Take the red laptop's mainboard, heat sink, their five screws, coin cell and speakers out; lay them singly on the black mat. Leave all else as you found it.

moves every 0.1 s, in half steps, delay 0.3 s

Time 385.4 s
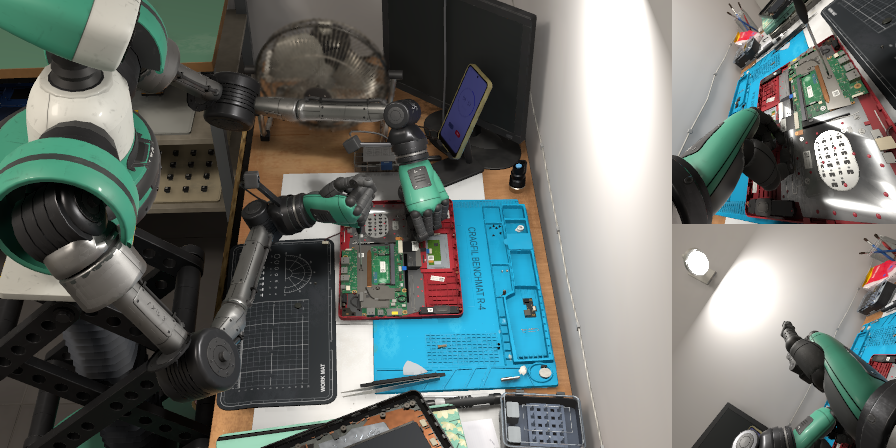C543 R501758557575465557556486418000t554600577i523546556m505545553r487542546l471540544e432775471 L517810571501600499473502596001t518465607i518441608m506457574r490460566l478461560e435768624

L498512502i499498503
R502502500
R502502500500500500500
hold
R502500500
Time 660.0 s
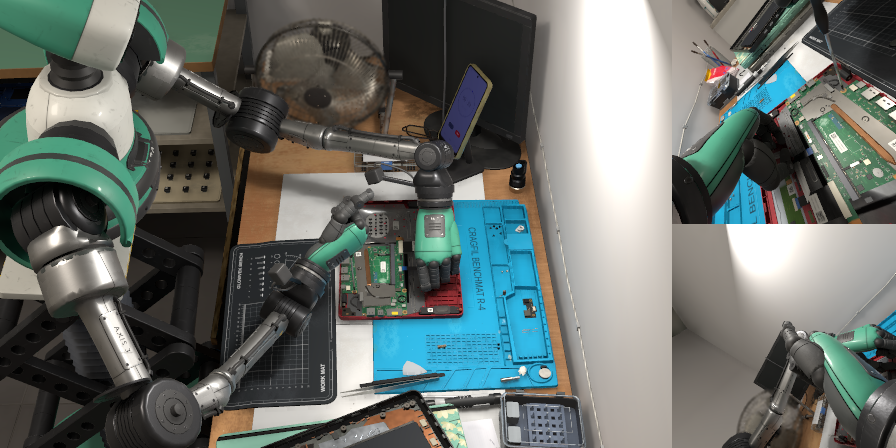C543 R484758545488462592598483506000t554600577i523546556m505545553r487542546l472541543e427754434 L519809541500600501505499600001t518465606i518441608m507457574r490460565l479461559e449762599

R495504492500458500500 Li499496502
R497504494500458500500
R497504492500458500500
R497504492502456500500
R497504492502456500500
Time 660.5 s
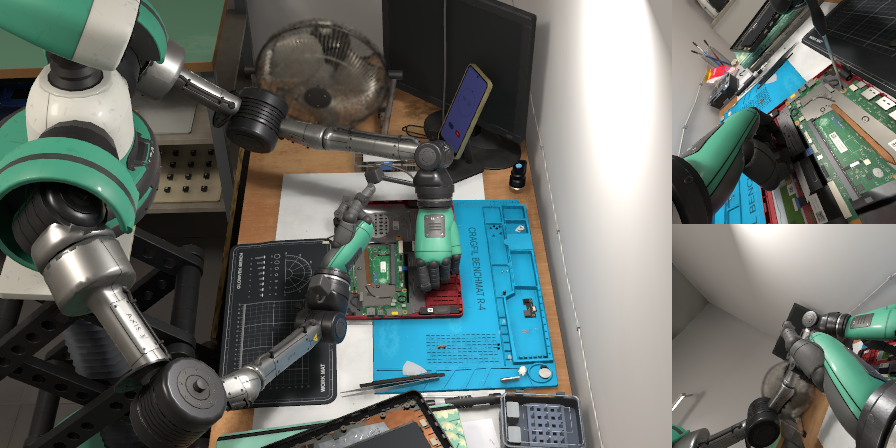C543 R482758543459462583591483537000t554600577i523546556m505545553r487542546l472541544e435748435 L519809541500600501505499600001t518465606i518441608m507457574r490460565l479461559e449762599

R497504492500456500500
R497502492500458500500 Li499497503
R499502492502458500500
R499504492502458500500
R501504490500456500500 L500512502
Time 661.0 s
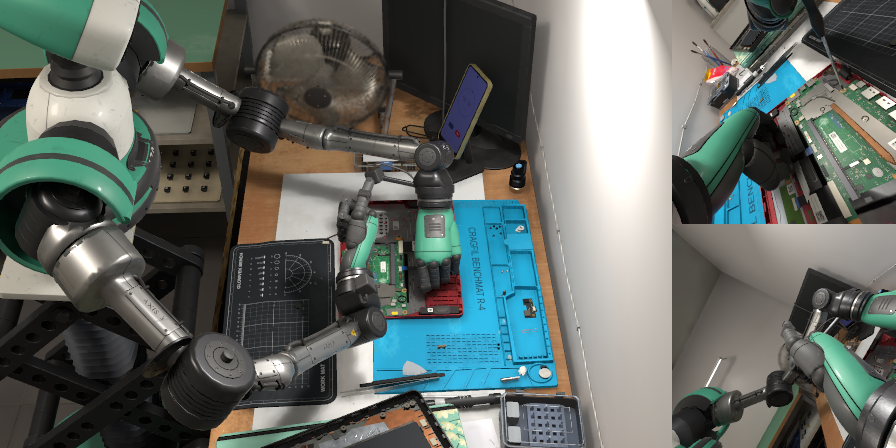C543 R479758541432462563572483567000t554600577i523546556m505545553r487542546l472541544e445744441 L519810541500600501505499600001t518465606i518441607m507457574r490460565l479461559e449762599

R501504490500456500500
R501504492502456502500 Li499496504
R503502494502462502500
R503504494500470500500
R502504496500480500500
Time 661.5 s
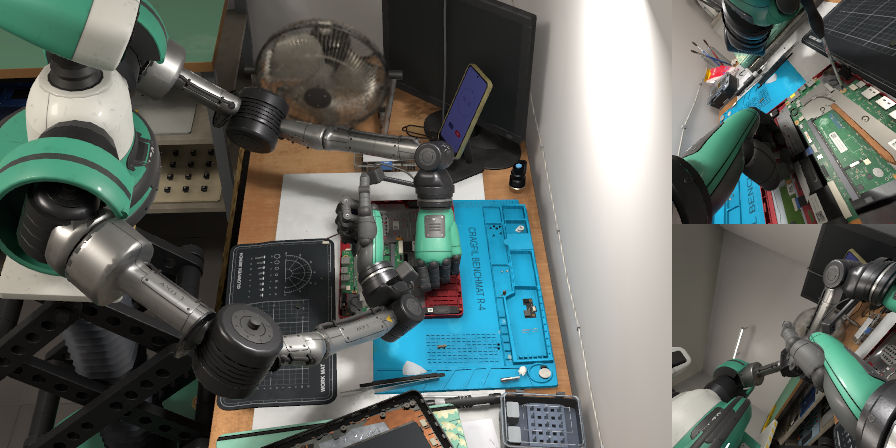C543 R478758537413463532540483590000t554600577i523546556m505545553r487542546l472541544e455743455 L519810541500600501505499600001t518465606i518441607m507457574r490460565l479461559e449762599

hold
R502502500502496502500
Li498496504
hold
R502498500500500500500
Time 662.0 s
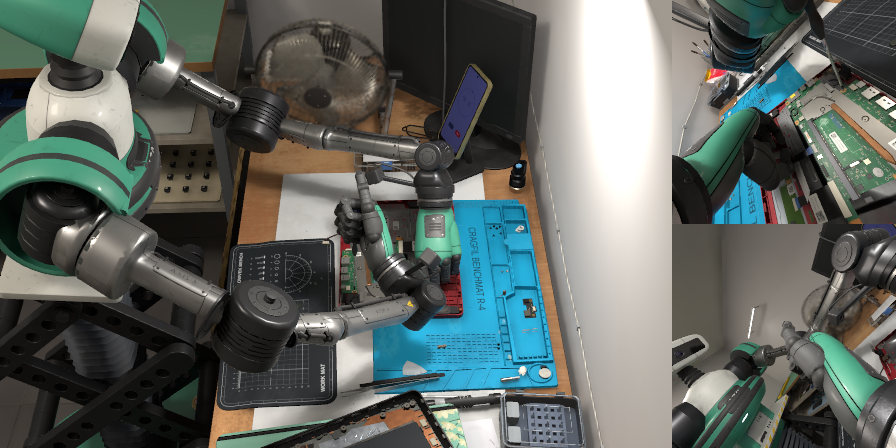C543 R478758535408463516524484596000t554600577i523546556m505545553r487542546l472541544e458743462 L519809541500600501505499600001t518465606i518441608m507457574r490460565l479461559e449762599

R502492500
R500490502502504502500
R499492506502512502500 L498512502
R499498508502528500500
R501500512500544500500
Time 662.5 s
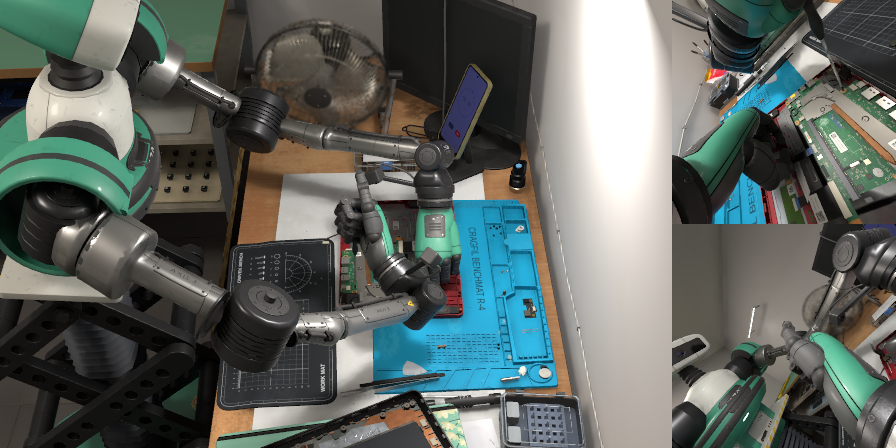C543 R478757535408463516523483596000t554600577i523546556m505545553r487542546l471541543e457742461 L519809541500600501505499600001t518465606i518441608m507457574r490460565l479461559e449762599

R502500518500562500500
R504500522500576500500
R506500523500586500500
R510500523500590502500
R514500523500592502500e417540452
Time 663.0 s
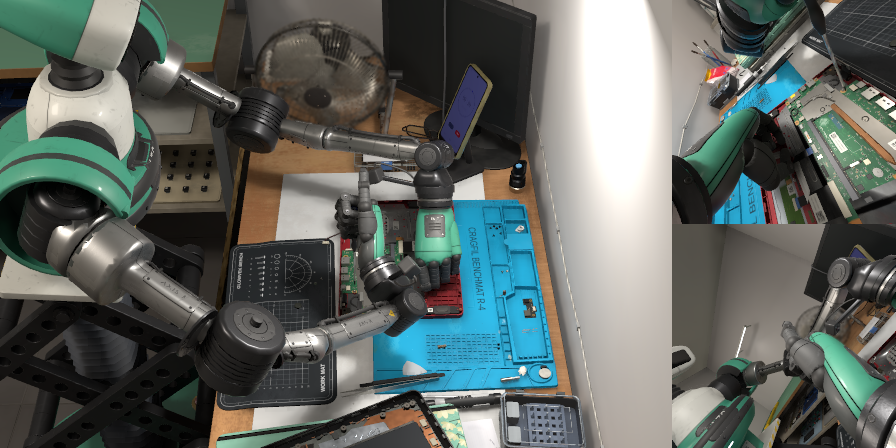C543 R478756539419463546555482581000t554600577i523546556m505545553r487542546l471541543e448744446 L519809541500600501505499600001t518465606i518441608m507457574r490460565l479461559e449762599

R518500520498592502500e415556472
R518500518498592502500e409578497
R520502514498588502500 L500512502
R521500510500588502500
R524500504500590502500e404610582 Li499495503
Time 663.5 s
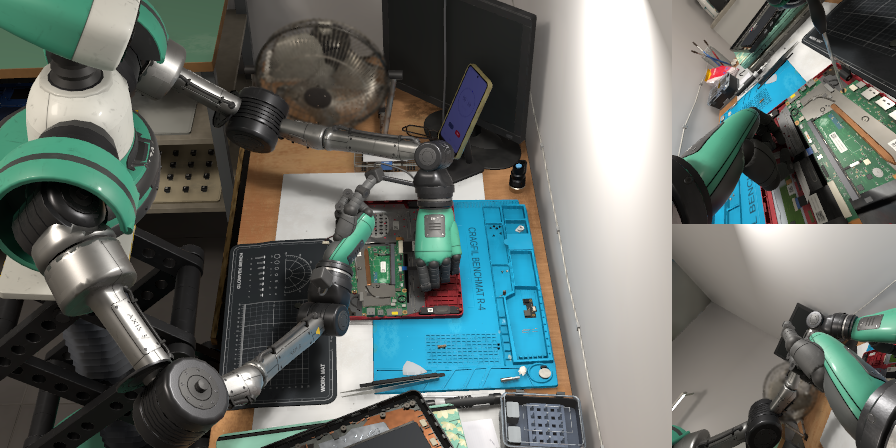C543 R484756547475462589596481519000t554600577i523546556m505545553r487542546l471541543e428756436 L519809541500600501505499600001t518465606i518441608m507457574r490460565l479461559e449762599

R528502497500592502500e414600607
R529504493500594504500e430586628
R527504489502594504500
R523504486502594504500
R520502484502594504500
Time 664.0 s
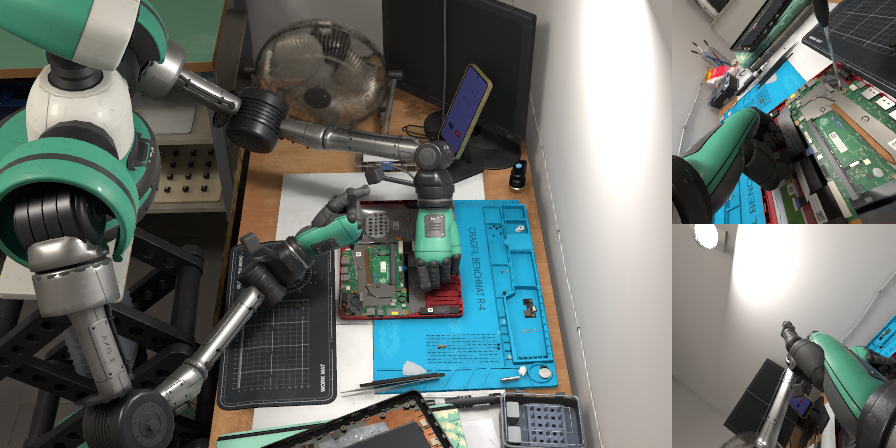C543 R492756548543463582583481448000t554600577i523546556m505545553r487542546l471541543e406780456 L519809541500600501505499600001t518465606i518441608m507457574r490460565l479461559e449762599

R518502480502592504500
R514502479502586502500e525498628
R510502481500576502500e551488591
R507500485500560502500e560484560
R505500487502542502500e552486535
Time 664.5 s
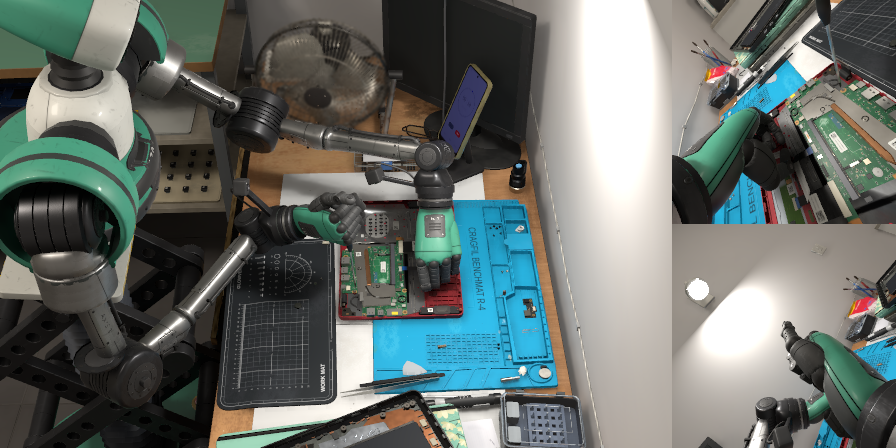C543 R498756542589463526522483404000t554600577i523546556m505545553r487542546l471541543e402787491 L519809541500600501505499600001t518465606i518441608m507457574r490460565l479461559e449762599

R501500494502524500500e538488514 Li498496503
R502502500500504500500e523496492
R502504504500490500500e510500479
R500504504500486502500e500504476
R500504504500488502500
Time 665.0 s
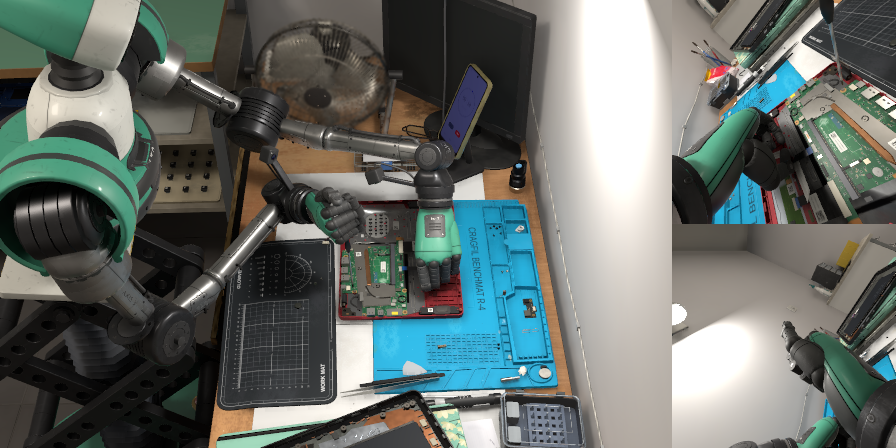C543 R499757538592463490483484403000t554600577i523546556m505545553r487542546l471541543e414784499 L519809541500600501505499600001t518465606i518441608m507457574r490460565l479461559e449762599

hold
hold
R502500500
hold
R502500500500498500500
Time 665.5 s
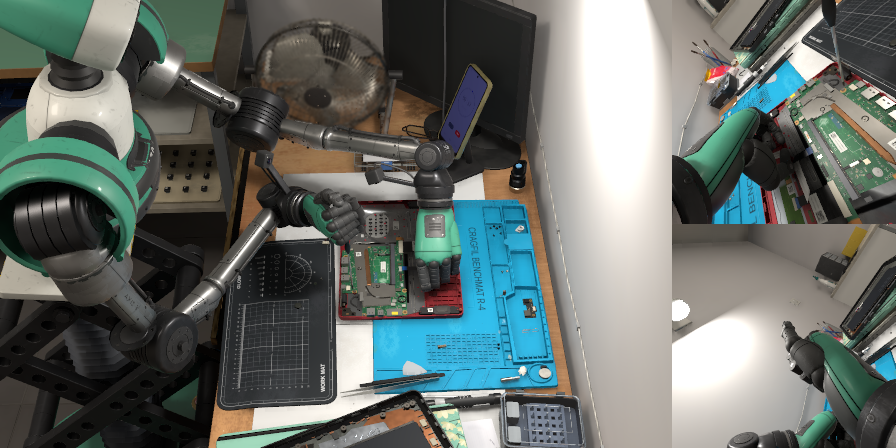C543 R499757539593464498492484402000t554600577i523546556m505545553r487542546l471541543e413785495 L519809541500600501505499600001t518465606i518441608m507457574r490460565l479461559e449762599

R504504500500496500500
R504506502500494500500
R504506502500492500500
R502504502500492500500 Li499497504
R500504502500494500500
R500504502500496500500
R502504502500496500500
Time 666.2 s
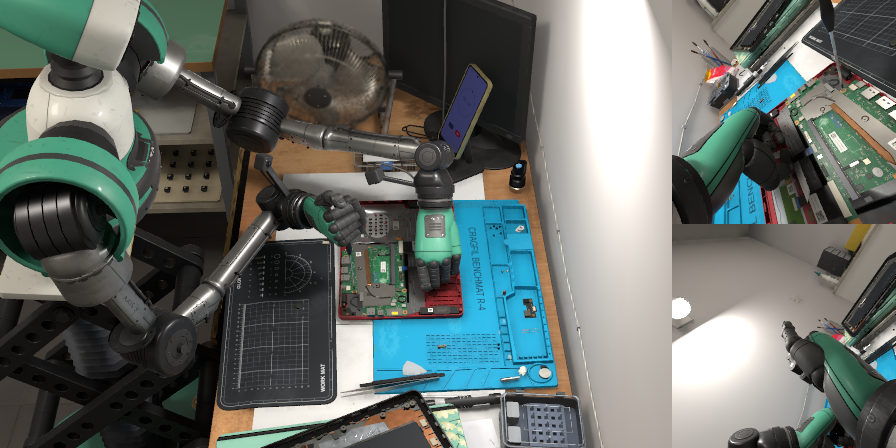C543 R500758539593464503497484401000t554600577i523546556m505545553r487542546l471541543e413785493 L519809541500600501505499600001t518465606i518441608m507457574r490460565l479461559e449762599

R502504500500496500500
hold
hold
hold
hold
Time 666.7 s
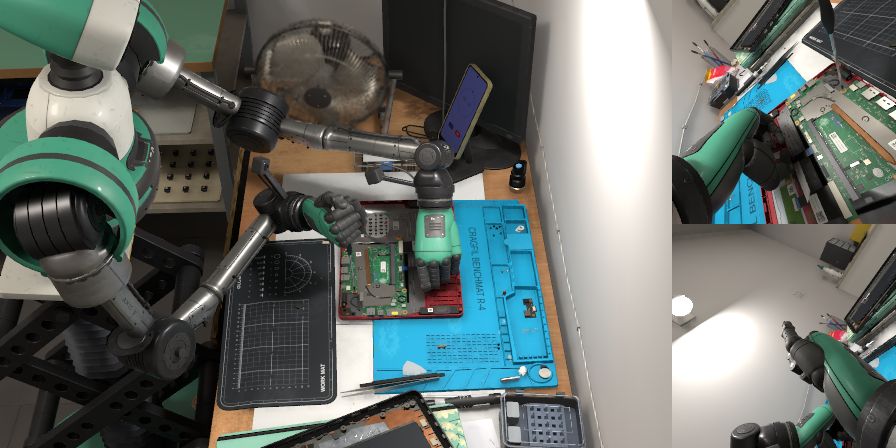C543 R499758539593464506500483401000t554600577i523546556m505545553r487542546l471541544e412785492 L519809541500600501505499600001t518465606i518442608m507457574r490460565l479461559e449762599

R504504502 Li499496503
R504504502500496498500
R502504504500488498500
R498504504500478498500
R497504506500466498500
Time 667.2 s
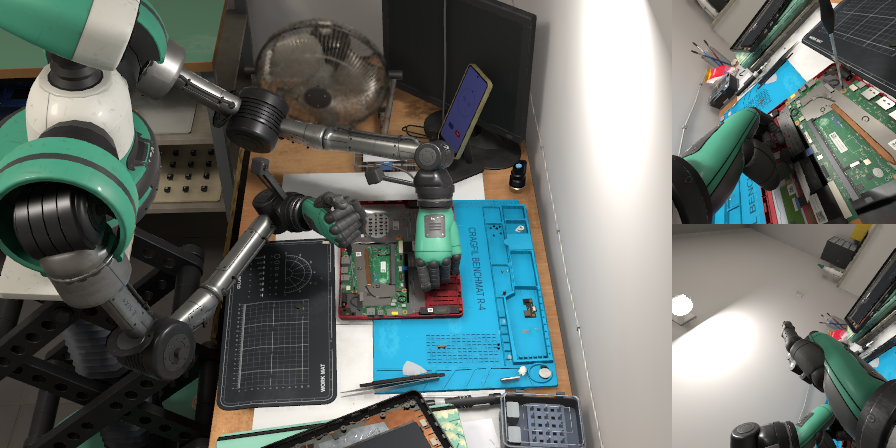C543 R499758540593464506500483401000t554600577i523546556m505545553r487542546l471541544e413785492 L519809541500600501505499600001t518465606i518442608m507457574r490460565l479461559e449762599

R495504509500460498500
R493504509502458498500
R491504509500458498500
R491504507500456498500 Li499495502
R493504507500456498500
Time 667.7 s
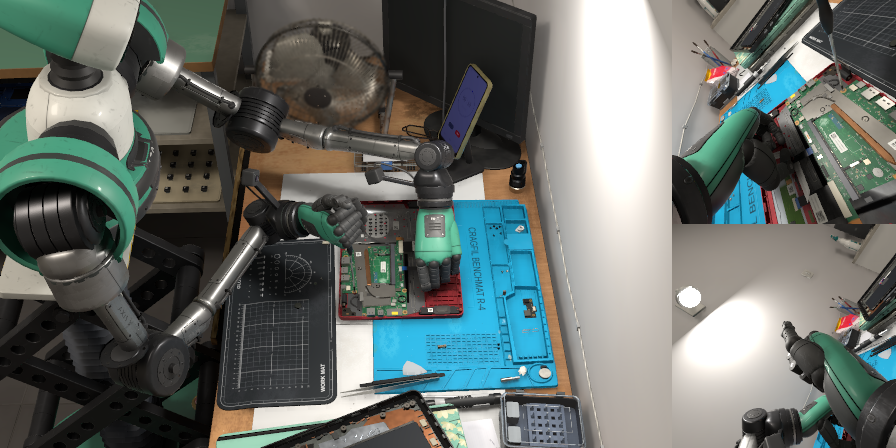C543 R498758542589464529525483405000t554600577i523546556m505545553r487542546l471541543e410786480 L519809541500600501505499600001t518465606i518441608m507457574r490460565l479461559e449762599

R493504507500456498500
R491504507500456500500
R488504505502456500500
R488504503502458498500 Li499497503
R490504503500458498500
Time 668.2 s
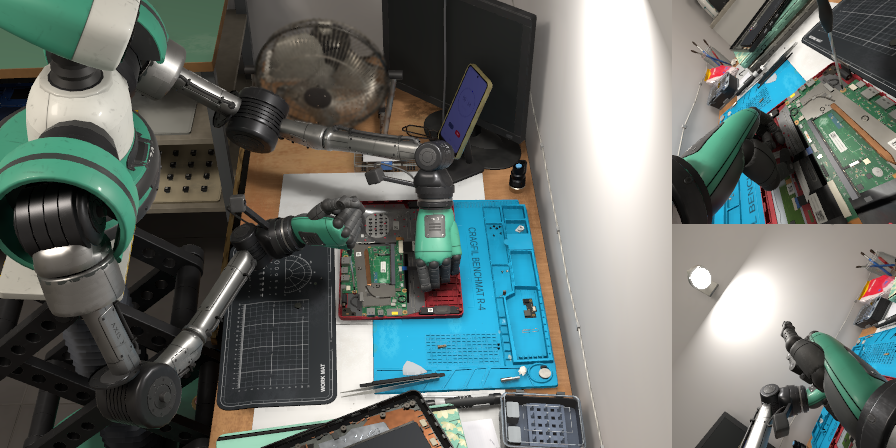C543 R495759546572464559557483420000t554600577i523546556m505545553r487542546l472541543e411782463 L519810541500600501505499600001t518465606i518441607m507456574r490460565l479461559e449762599

R490504503500456498500 Li499497504
R488504501500456500500
R488504499502456500500 L498512502
R490504499502456500500
R490504499500456500500
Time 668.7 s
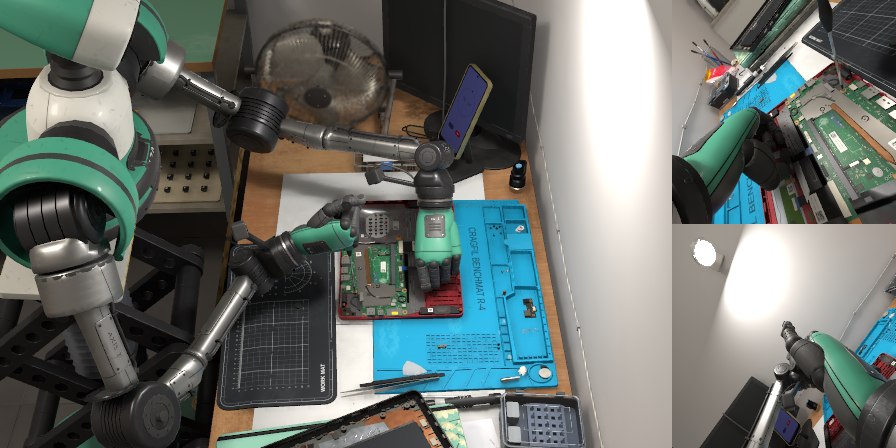C543 R491758547545464581582482446000t554600577i523546556m505545553r487542546l471541543e414774448 L519809541500600501505499600001t518465606i518441608m507457574r490460565l479461559e449762599

R490506497500456500500 L500512502
R490504497500456500500
R492504497500456500500
R491504495500458500500
R491504493502458500500
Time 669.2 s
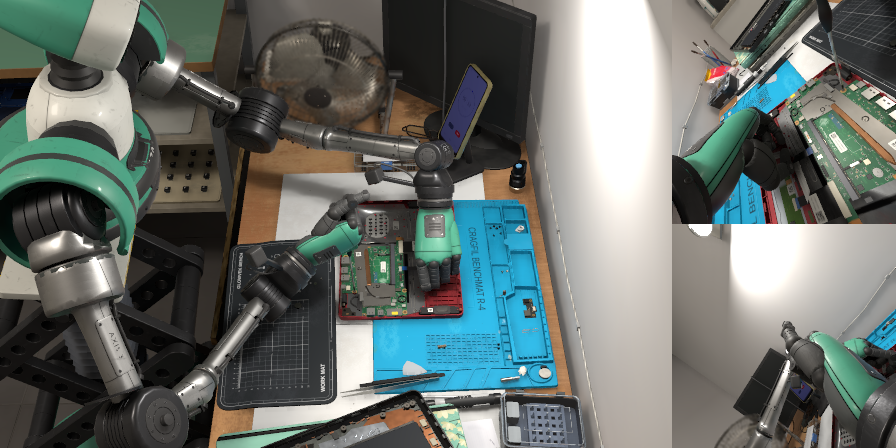C543 R487758547516464592595482476000t554600577i523546556m505545553r487542546l471541543e419765439 L519809541500600501505499600001t518465606i518441608m507457574r490460565l479461559e449762599

R491504493502456500500
R493504493500456500500
R493504493500456500500
R493504491500456500500
R495504490502456500500
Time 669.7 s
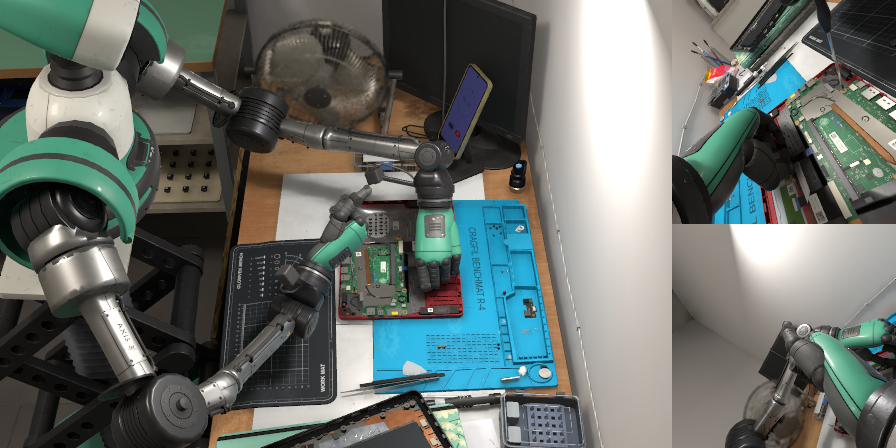C543 R483758546482463591598482512000t554600577i523546556m505545553r487542546l471541543e428754435 L519809541500600501505499600001t518465606i518441608m507457574r490460565l479461559e449762599

R497504490502456500500
R495504490500456500500
R495504490500456500500
R497504490500460500500
R499504492502468500500
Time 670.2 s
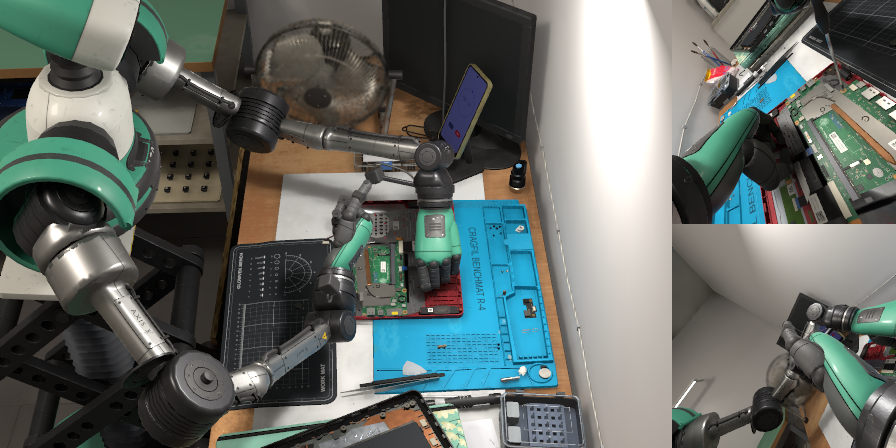C543 R479758543447464577585481550000t554600577i523546556m505545553r487542546l472541543e440745437 L519809541500600501505499600001t518465606i518441608m507457574r490460565l479461559e449762599

R499504494502478502500
Li498496503
R502504500
R502504500500498500500
hold
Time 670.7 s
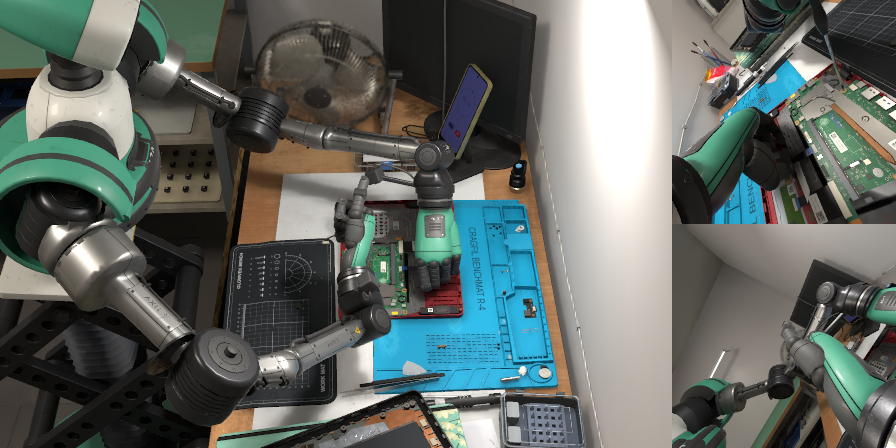C543 R477758540429464560569482570000t554600577i523546556m505545553r487542546l472541543e446743442 L519809541500600501505499600001t518465606i518441608m507457574r490460565l479461559e449762599

Li498495504
R502498500
R502492500
R504488502502504502500
R504492504502514502500
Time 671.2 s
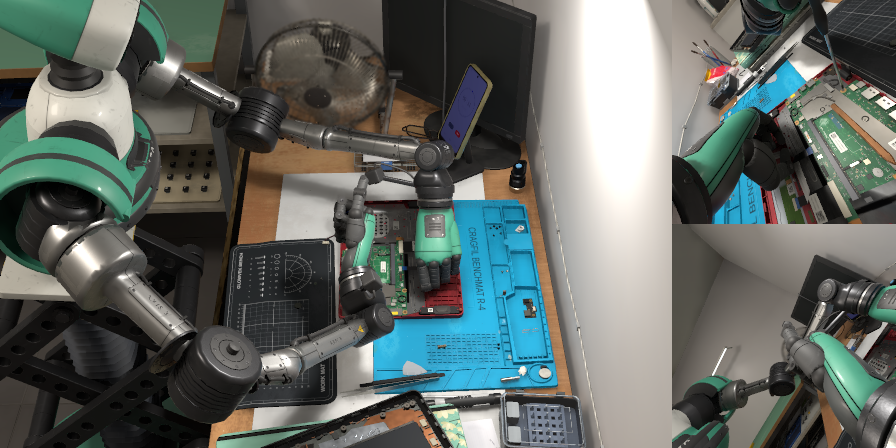C543 R477758540428465560568482571000t554600577i523546556m505545553r487542546l472541543e446743442 L519809541500600501505499600001t518465606i518441608m507457574r490460565l479461559e449762599

R507498507502528502500
R509500513502544502500
R514498517502562502500
R516498519500578502500
R520498518500586502500
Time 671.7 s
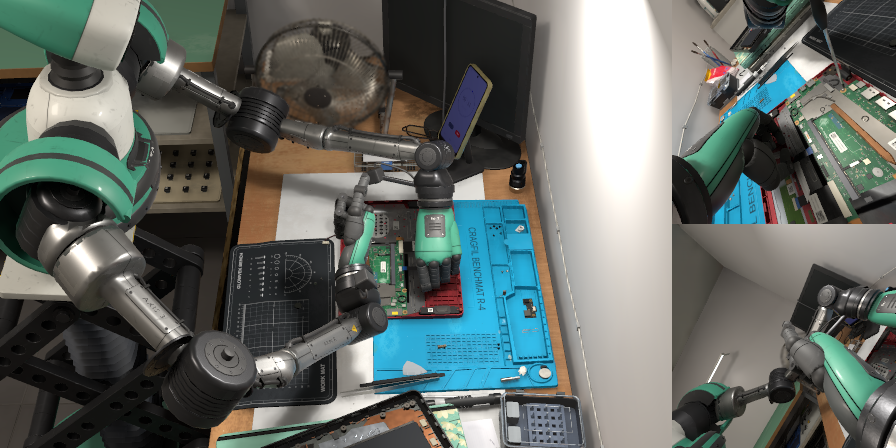C543 R479756542437463568577481561000t554600577i523546556m505545553r487542546l471541543e441745438 L519809541500600501505499600001t518465606i518441608m507457574r490460565l479461559e449762599

R522500516500590502500e416582508
R523500514502590502500e415596535
R525498510502592502500e414606563
R528498503502596504500e419608591
R530500497500598504500
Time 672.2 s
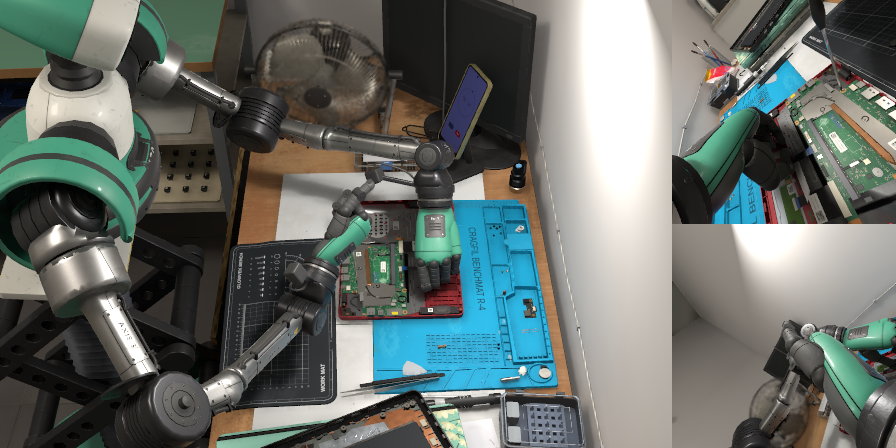C543 R486756547495462592598481498000t554600577i523546556m505545553r487542546l471541543e422761437 L519809541500600501505499600001t518465606i518441608m507457574r490460565l479461559e449761599

R529504493500598504500
R525502489502598504500
R523502486502598504500
R520502482502596504500e495526653
R516502480502590502500
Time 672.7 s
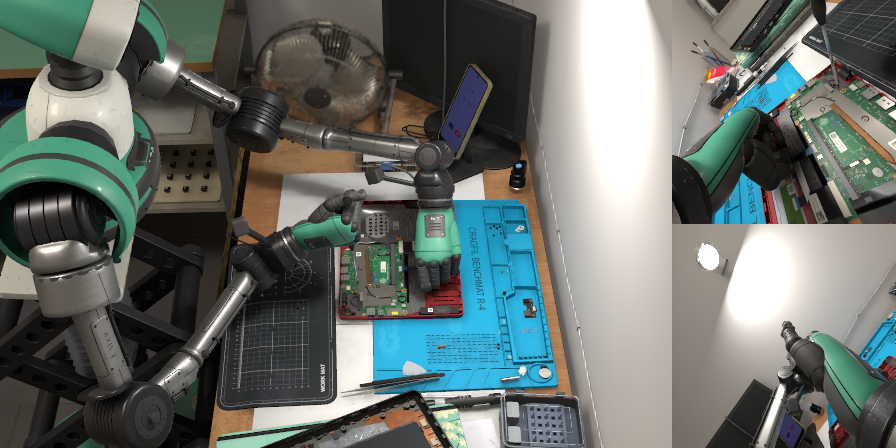C543 R494756546564462567566482427000t554600577i523546556m505545553r487542546l471541543e406784466 L519809541500600501505499600001t518465606i518441608m507457574r490460565l479461559e449761599

R510500481502578502500e529494614 Li499496503
R506500483500564502500e546486578
R505498487500546502500e553484543
R503500494502526500500e544486518
R502502500502506500500
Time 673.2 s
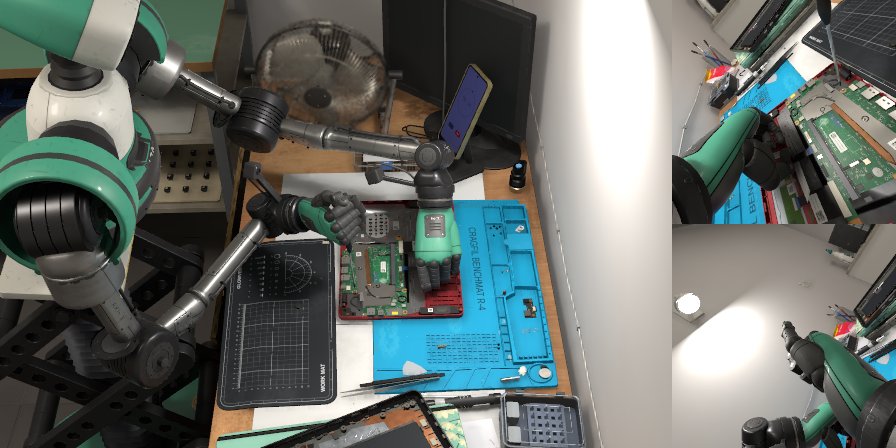C543 R499756539593463506499483401000t554600577i523546556m505545553r487542546l471541543e410786496 L519809541500600501505499600001t518465606i518441608m507457574r490460565l479461559e449762599

R500502502500492500500e510500483 L498510502
R500504504500486500500e504502476
R502504504500488500500
hold
hold
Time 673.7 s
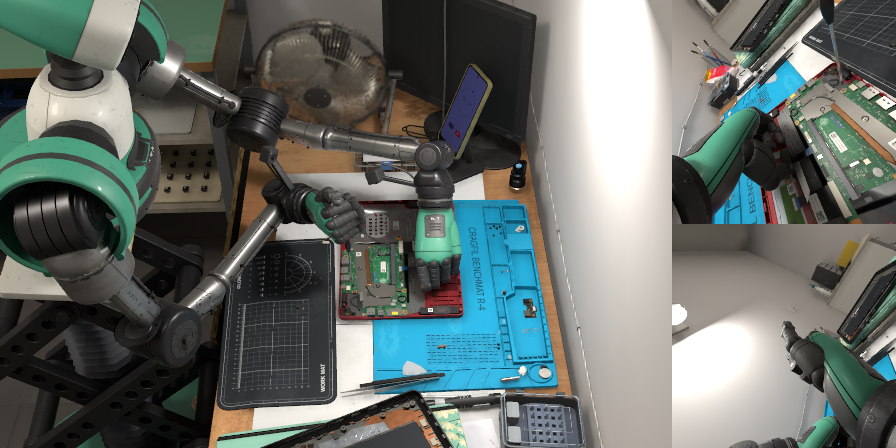C543 R499756538593463494488484402000t554600577i523546556m505545553r487542546l471541543e416784495 L519809541500600501505499600001t518465606i518441608m507456574r490460565l479461559e449762599

R500500500
L500512500
hold
hold
R502504500500496500500
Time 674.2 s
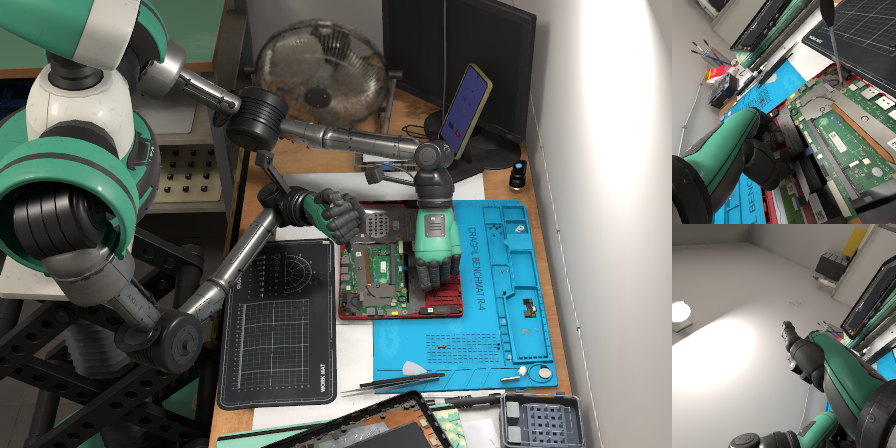C543 R499757539593463498492484402000t554600577i523546556m505545553r487542546l471541543e415784494 L519809541500600501505499600001t518465606i518441608m507457574r490460565l479461559e449761599

R502506502500494500500
R500506502500492500500
R500504502500492500500
R500504500500494500500
R502504502500494500500
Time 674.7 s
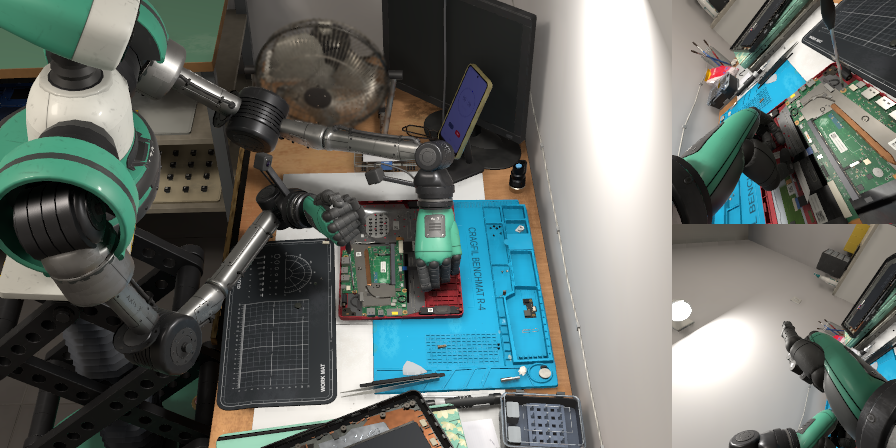C543 R499758539593463501495484401000t554600577i523546556m505545553r487542546l471541543e415785493 L519809541500600501505499600001t518465606i518441608m507457574r490460565l479461559e449761599

R502504502500494500500
R502504502
R500504500500498500500
hold
R502504500
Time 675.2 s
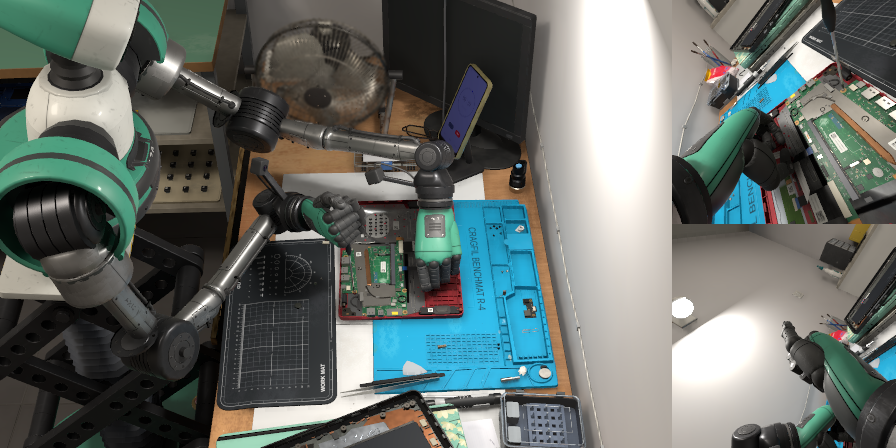C543 R499758539593463506500484401000t554600577i523546556m505545553r487542546l471541543e414785491 L519809541500600501505499600001t518465606i518441608m507457574r490460565l479461559e449761599

hold
hold
R502498500
R502492500
R502492498500508498500
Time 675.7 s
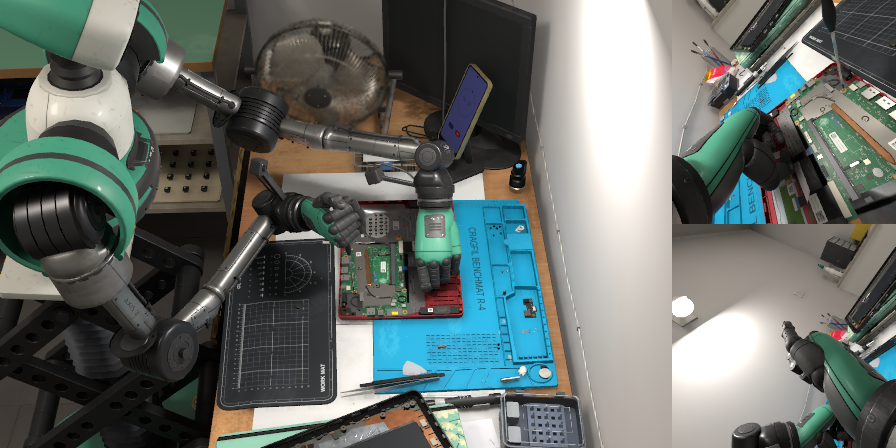C543 R499758540593463506500484401000t554600577i523546556m505545553r487542546l471541544e414785490 L519809541500600501505499600001t518465606i518441608m507457574r490460565l479461559e449761599

R504494496500514500500
R504498496500518500500
R504500496500514500500
R502500498500506500500
R500502500500496500500
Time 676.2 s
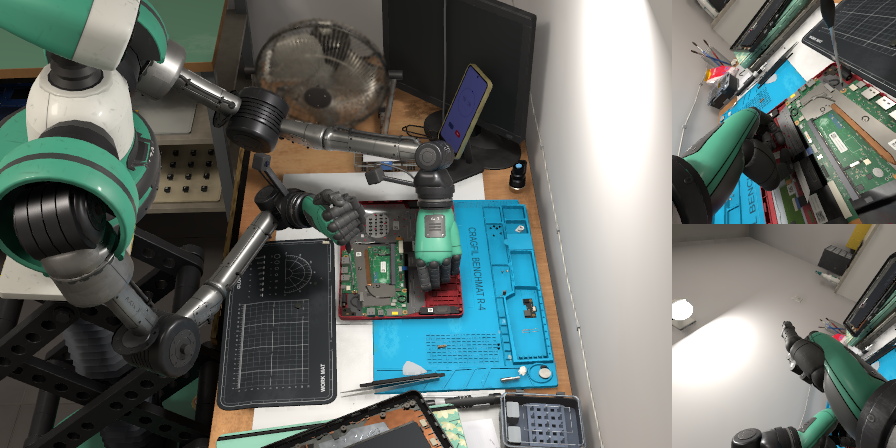C543 R499757539593463501494483402000t554600577i523546556m505545553r487542546l471541543e415785492 L519809541500600501505499600001t518465606i518441608m507457574r490460565l479461559e449761599

R500502502500492500500
R500504502500492500500
R502504502500492500500
R502504502500492500500
R502504502500494500500
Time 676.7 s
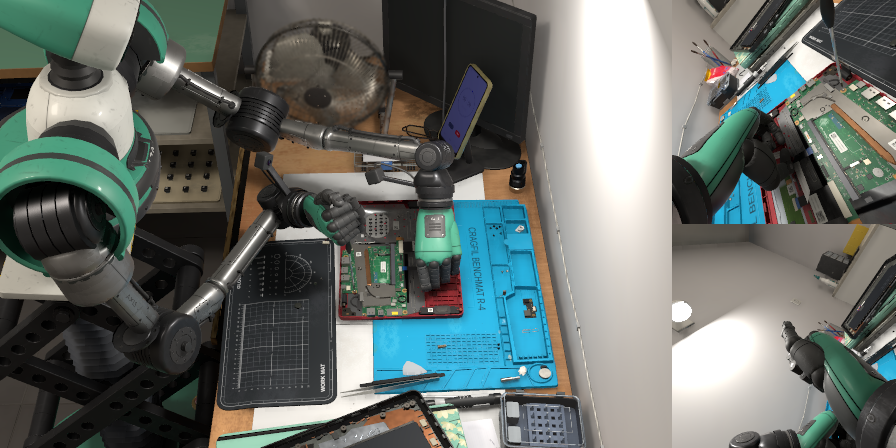C543 R499757539593463500494483402000t554600577i523546556m505545553r487542546l471541543e415785493 L519809541500600501505499600001t518465606i518441608m507457574r490460565l479461559e449761599

R500504502500496500500
R500504502500496502500
R500504502500494502500
hold
R502502500
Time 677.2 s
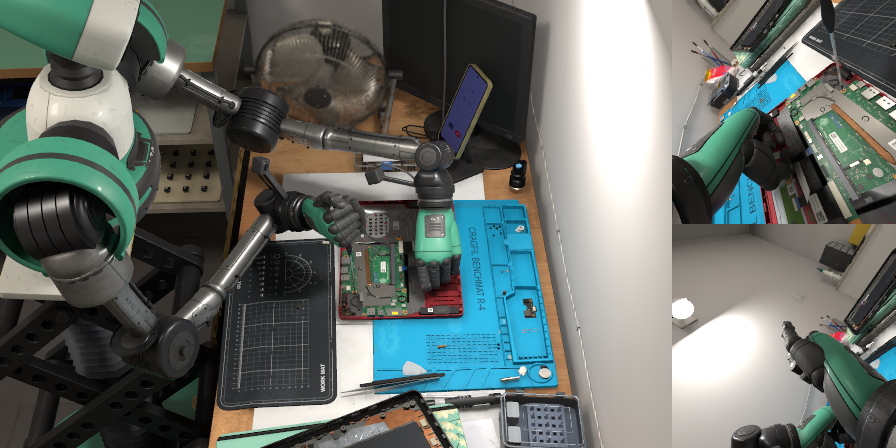C543 R499758540593463505499483401000t554600577i523546556m505545553r487542546l471541543e414785492 L519809541500600501505499600001t518465606i518441608m507457574r490460565l479461559e449761599

hold
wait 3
R502502500500498498500
R502502502500492498500
R500502502500484500500
R498502504500476500500
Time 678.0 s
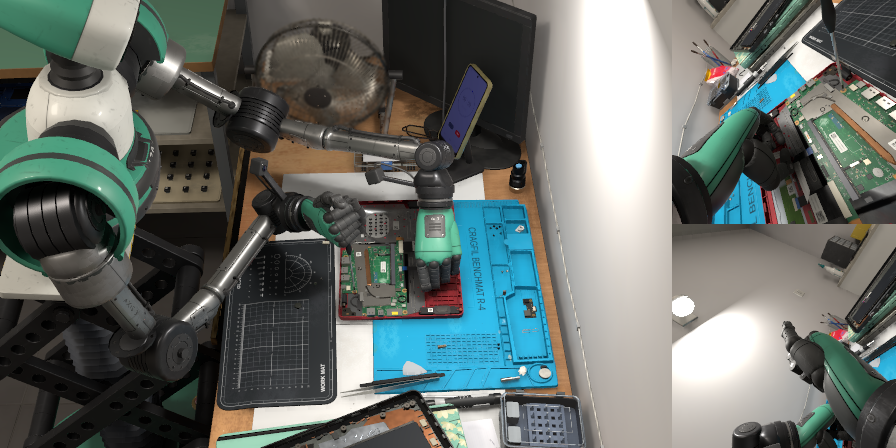C543 R499758540593463507501483401000t554600577i523546556m505545553r487542546l471541543e414785491 L519809541500600501505499600001t518465606i518441608m507457574r490460565l479461559e449761599

R497502506500472500500
R495502507500470498500
R494502505500470498500
R496502504500470498500 Li499496504
R497502506500470500500
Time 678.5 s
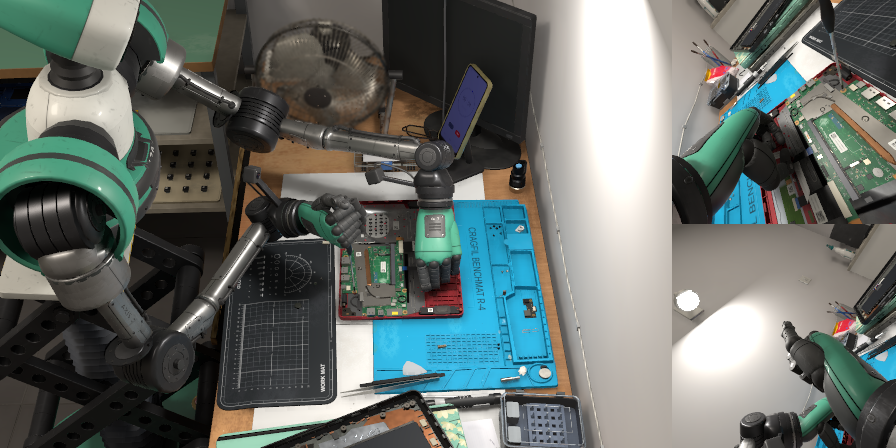C543 R498758542590463523518483403000t554600577i523546556m505545553r487542546l471541543e412785482 L519809541500600501505499600001t518465606i518441608m507457574r490460565l479461559e449761599

R495502507500468500500
R494502505500470498500
R494502503500470498500
R494502503502470498500
R494502505502470500500
